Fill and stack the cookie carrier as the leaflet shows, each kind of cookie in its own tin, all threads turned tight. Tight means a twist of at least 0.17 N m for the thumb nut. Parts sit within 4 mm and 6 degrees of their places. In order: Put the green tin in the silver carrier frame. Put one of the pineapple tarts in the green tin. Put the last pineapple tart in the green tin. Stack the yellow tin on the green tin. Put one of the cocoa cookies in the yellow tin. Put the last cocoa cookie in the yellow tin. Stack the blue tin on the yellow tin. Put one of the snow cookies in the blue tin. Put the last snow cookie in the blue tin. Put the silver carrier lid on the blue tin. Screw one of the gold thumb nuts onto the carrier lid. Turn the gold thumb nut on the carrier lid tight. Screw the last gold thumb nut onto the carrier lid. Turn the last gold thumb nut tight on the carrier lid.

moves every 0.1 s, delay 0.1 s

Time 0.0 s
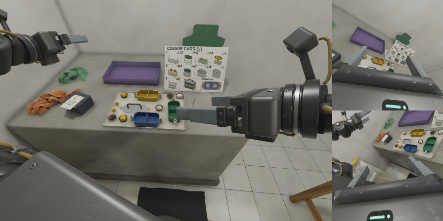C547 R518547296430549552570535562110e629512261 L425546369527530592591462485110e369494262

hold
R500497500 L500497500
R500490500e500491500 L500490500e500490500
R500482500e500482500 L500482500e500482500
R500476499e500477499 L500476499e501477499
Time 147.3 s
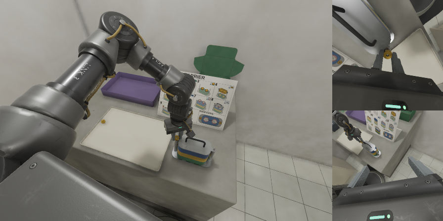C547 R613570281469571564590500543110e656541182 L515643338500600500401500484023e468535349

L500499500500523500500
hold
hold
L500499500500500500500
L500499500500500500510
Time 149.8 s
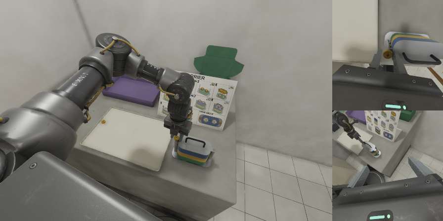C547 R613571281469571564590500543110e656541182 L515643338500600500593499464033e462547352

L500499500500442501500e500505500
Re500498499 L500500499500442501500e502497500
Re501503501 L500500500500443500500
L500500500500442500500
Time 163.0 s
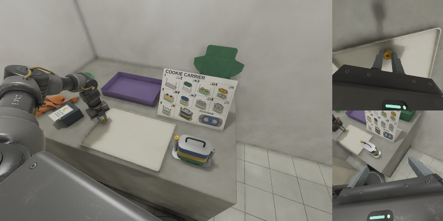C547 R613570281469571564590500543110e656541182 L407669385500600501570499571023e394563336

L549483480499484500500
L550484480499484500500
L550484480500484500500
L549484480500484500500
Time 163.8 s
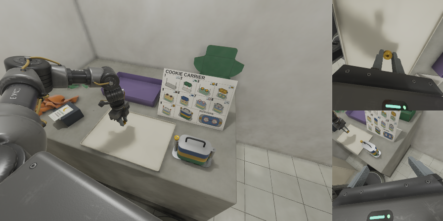C547 R613570281469571564590500543110e656541182 L446654370500600501532500595023e400558341

L549484480500484500500
L549484479499483500500e537488516
L549483479499484500500e541480516
L550483480500484500500e544480514
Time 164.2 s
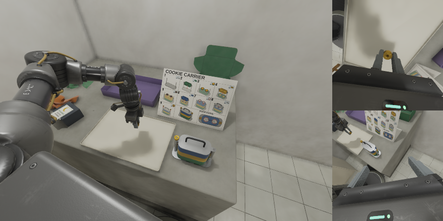C547 R613570281469571564590500543110e656541182 L466648361500600500510500600023e413556347

L549484480500484500500e545480512
L549483480500484499500e549479508
L548484480499484499500e546484506
L548483480499484500500e549482503
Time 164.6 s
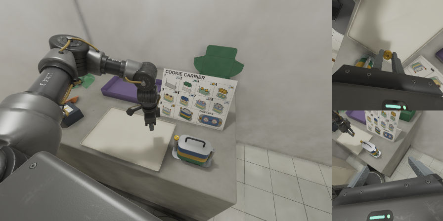C547 R613571281469571564590500543110e656541182 L487641353500600501486499599023e432547352

L549483480500484500500e551482500
L549483480500485500500e550484497
L550483480500485500500e550481494
L549484480500484500500e549481491
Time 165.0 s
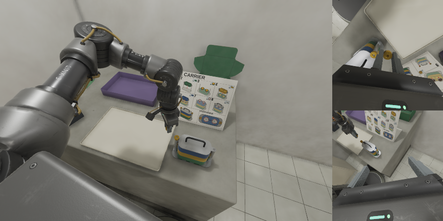C547 R613570281469571564590500543110e656541182 L507634344500600500464500593023e453540352

L549483480500484499500
L549483480500485499500
L549483480500485500500
L548484480500485500500e546487480
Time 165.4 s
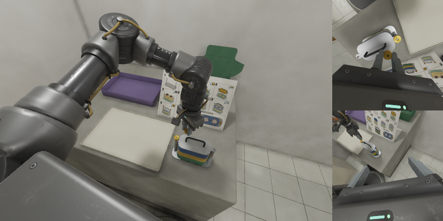C547 R613570281469571564590500543110e656541182 L528627336500600500444500583023e473534348

L548484480500485499500e545482476
L547486481500486499500e543488475
L540499483500488500500
L530514488500490500500
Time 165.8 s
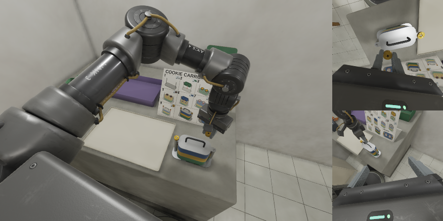C547 R613570281469571564590500543110e656541182 L548621328500600500428500569023e492529339

L517525494
L506530498500498499500
L499527500
L498521500
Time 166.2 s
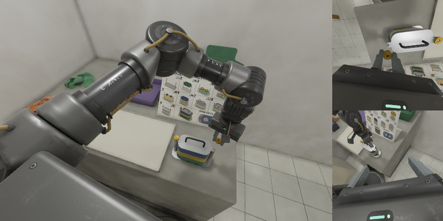C547 R613570281469571564590500543110e655541182 L557629324499600500421500562023e501537334

L499511500
hold
hold
hold
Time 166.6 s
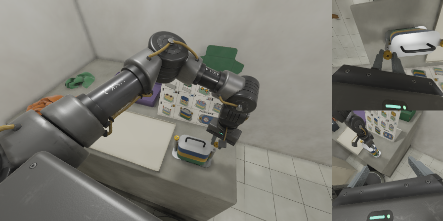C547 R613570281469571564590500543110e656541182 L557635324500600500421500562023e502541335

hold
L499504500500501500500
L500508500
L500511500500501500500
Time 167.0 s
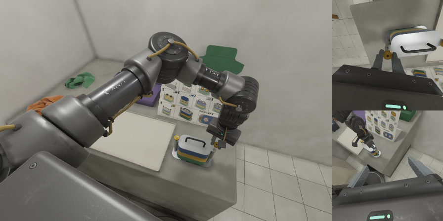C547 R613570281469571564590500543110e656541182 L557636324500600500422500562023e502542335

L500510500500502500500
hold
hold
hold
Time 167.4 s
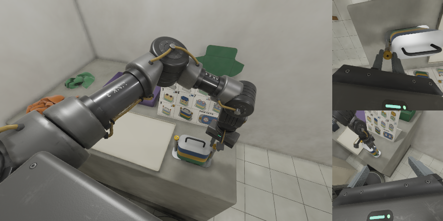C547 R613570281469571564590500543110e656541182 L557639324500600500423500564023e502544335

L500501500
L500503500
L499505500
L499506500
hold
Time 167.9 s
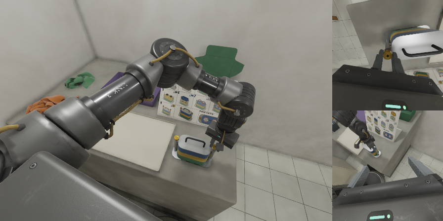C547 R613570281469571564590500543110e656541182 L557641324500600500423500564023e502545335

L500501500
L500500500
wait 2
L500503500
L499505500500503500500
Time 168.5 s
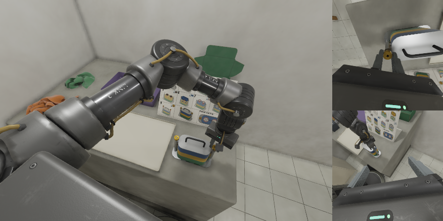C547 R613570281469571564590500543110e656541182 L557642325500600500423500564023e502546335

L499504500500523500500
L500501500500544500500
L500500500500554500500
L500500500500557500500e507484493
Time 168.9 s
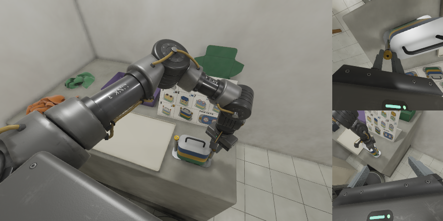C547 R613570281469571564590500543110e656541182 L557643325500600500446500584023e503545334

L500500500500557500504
L500500500500557500500
L500500500500558500500e502496498
L500500500500557500500e500501500
